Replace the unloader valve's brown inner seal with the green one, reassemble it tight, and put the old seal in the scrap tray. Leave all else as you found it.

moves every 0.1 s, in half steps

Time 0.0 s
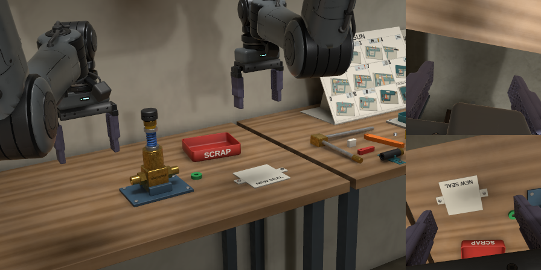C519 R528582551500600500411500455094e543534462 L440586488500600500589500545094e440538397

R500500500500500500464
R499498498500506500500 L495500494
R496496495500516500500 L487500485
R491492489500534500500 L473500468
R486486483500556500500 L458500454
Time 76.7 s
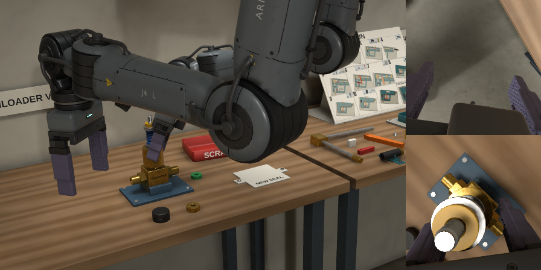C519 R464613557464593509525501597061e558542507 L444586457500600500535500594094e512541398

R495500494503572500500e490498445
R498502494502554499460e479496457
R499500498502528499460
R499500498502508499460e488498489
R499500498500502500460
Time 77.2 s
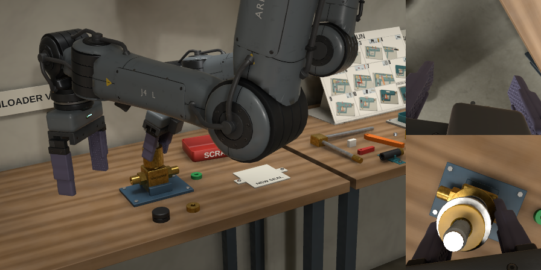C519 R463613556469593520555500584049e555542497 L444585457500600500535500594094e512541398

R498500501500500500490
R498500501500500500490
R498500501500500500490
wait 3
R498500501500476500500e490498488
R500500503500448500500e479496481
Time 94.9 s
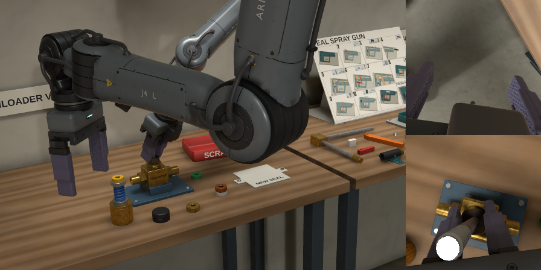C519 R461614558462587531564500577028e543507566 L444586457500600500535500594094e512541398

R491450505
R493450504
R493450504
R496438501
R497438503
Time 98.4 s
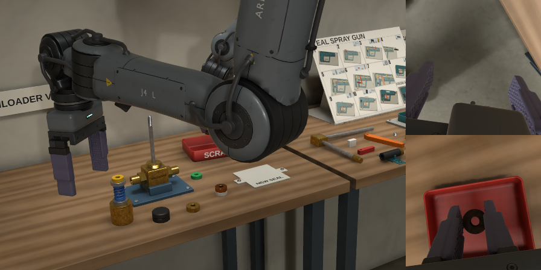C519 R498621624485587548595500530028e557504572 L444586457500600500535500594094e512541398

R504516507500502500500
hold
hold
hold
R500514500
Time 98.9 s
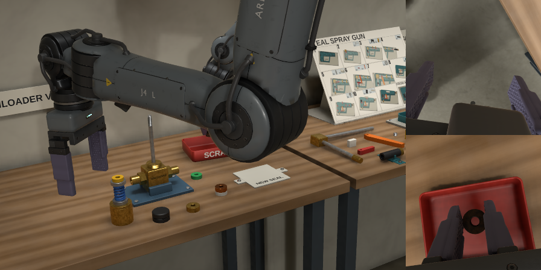C519 R498623625485587548595500530028e555505571 L444586457500600500535500594094e512541398

R500530500
R500544497
R500550500
R500540500500502500500
R499524498500502500516
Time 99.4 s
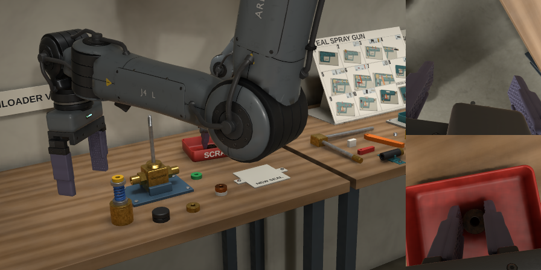C519 R498634624486587548596500529028e546514561 L444586457500600500535500594094e512541398

R500510500
hold
R502504499500498500500
hold
hold
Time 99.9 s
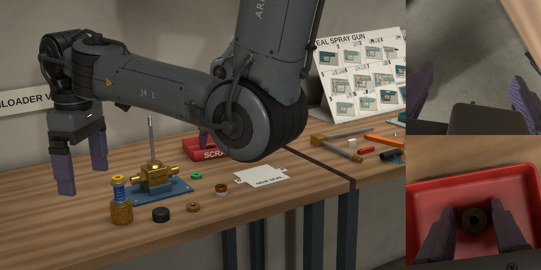C519 R498635624485587547595500530044e545516559 L444586457500600500535500594094e512541398

hold
hold
hold
R500488500
R500474500
R500456500
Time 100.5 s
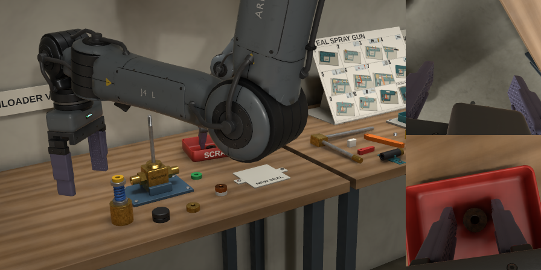C519 R498632625485587548595500530044e548513563 L444586457500600500535500594094e512541398

R496446490500498500496
R491458468500494500500
R486478444500490500500
R481496416500486500500
R477502403500482500500
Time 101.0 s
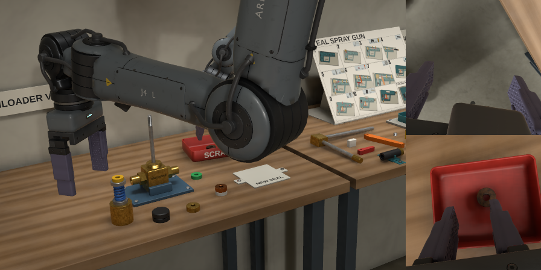C519 R495623613482586547593500536040e558505571 L444586457500600500535500594094e512541398

R474506396500480500500
R475506395500480500500
R474506396498482501500e495504497
R476506405498482501500
R480512425500486500500
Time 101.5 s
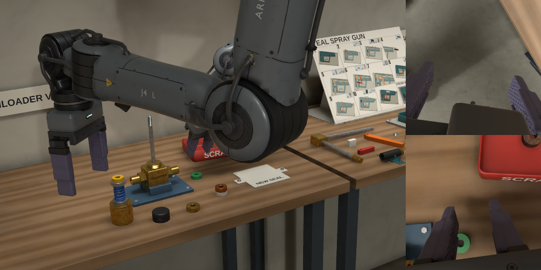C519 R489625585473586543585500553040e558506571 L444586457500600500535500594094e512541398

R487522445500490500500
R492528470500494500500
R499526490
R500514500
hold
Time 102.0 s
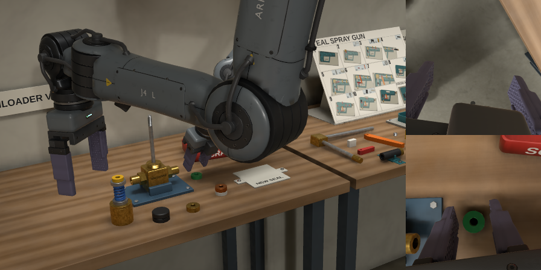C519 R487630577472586542582500557040e556511567 L444586457500600500535500594094e512541398

hold
hold
R500510497
R500520494
R500524494
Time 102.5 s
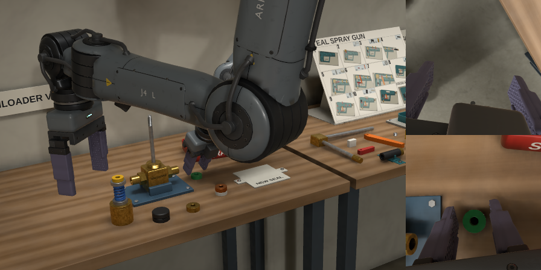C519 R487633577472586541582500557040e555512565 L444586457500600500535500594094e512541398

R499522498500502500460
R500514500
R500506500500500500500
R500502500500498500500
R500500500
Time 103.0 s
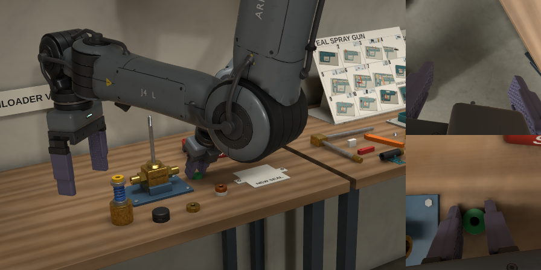C519 R487636577472586542582500557029e553514563 L444586457500600500535500594094e512541398

hold
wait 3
R500488500
R500474500
R497450500500498500500
R495428497500496500500
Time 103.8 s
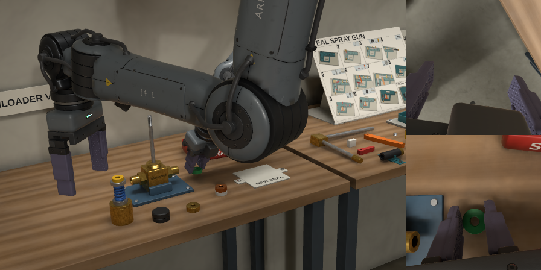C519 R487630576471586541582500557029e556511567 L444586457500600500535500594094e512541398

R490412495500494500500
R485406492500490500500
R482402489500488500500
R482402489499490498500
R484402490499490498500
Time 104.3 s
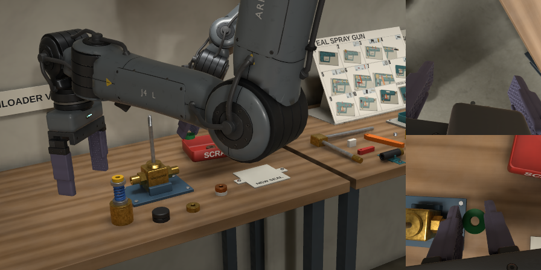C519 R483604574468587539577500564029e563497577 L444586457500600500535500594094e512541398

R481404487500488500500
R472414480500488500500
R457428471500488500500e480482507
R439452460500488500500e455502497
R428476451500488500500
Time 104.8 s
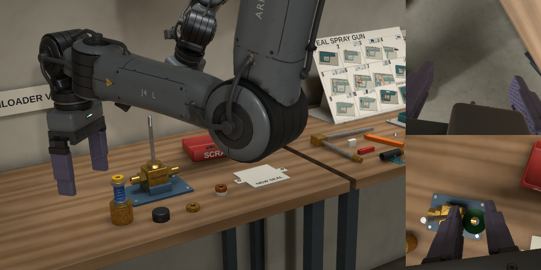C519 R473583567463586535569500573029e560490579 L444586457500600500535500594094e512541398

R431492451500490500500
R445500461500494500500
R468508478500496500500
R485514489
R496510495
